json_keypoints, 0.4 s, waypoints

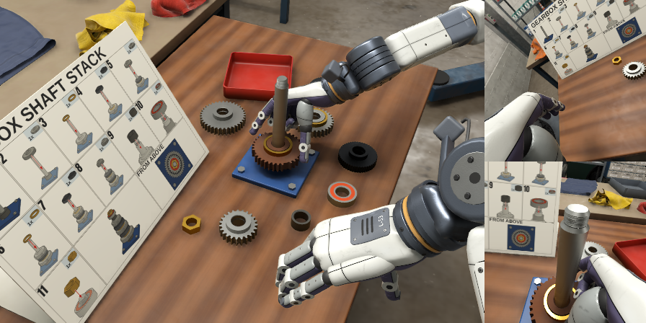R 649 -263 795, 26 42 -87, 85 -52 0, 72, tips 15 -12 123, 15 106 123, 6 43 74, -10 40 66, -22 39 60. L 543 121 929, 0 0 -100, -100 0 0, 96, tips 15 12 123, 21 -106 124, 4 -106 125, -13 -107 122, -28 -104 102. Base. Camera 600 469 1435, 11 -72 -69, -99 -16 0
{"right": {"points": [617.7, -313.9, 899.2, 609.5, -239.2, 795.0, 688.0, -287.0, 795.2], "thumb": [15.0, -12.5, 122.9], "index": [15.1, 105.7, 123.4], "middle": [6.2, 43.3, 74.3], "ring": [-10.1, 40.1, 66.1], "little": [-21.7, 39.0, 59.9]}, "left": {"points": [543.0, 120.8, 1048.9, 485.0, 120.7, 928.9, 601.0, 120.8, 928.9], "thumb": [15.0, 12.0, 123.1], "index": [21.1, -105.6, 124.2], "middle": [4.0, -106.2, 125.3], "ring": [-12.6, -106.9, 121.5], "little": [-28.2, -104.4, 102.2]}, "base": [0.0, 0.0, 0.000]}

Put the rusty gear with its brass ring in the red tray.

{"right": {"points": [617.8, -313.8, 888.0, 609.8, -238.8, 783.8, 688.5, -286.8, 784.1], "thumb": [15.1, -12.7, 122.5], "index": [15.2, 105.9, 123.4], "middle": [6.2, 43.3, 74.4], "ring": [-10.1, 40.2, 65.3], "little": [-21.5, 39.0, 60.0]}, "left": {"points": [542.9, 120.7, 1049.0, 484.9, 120.6, 929.0, 600.9, 120.6, 928.9]}, "base": [0.0, -0.1, 0.000]}
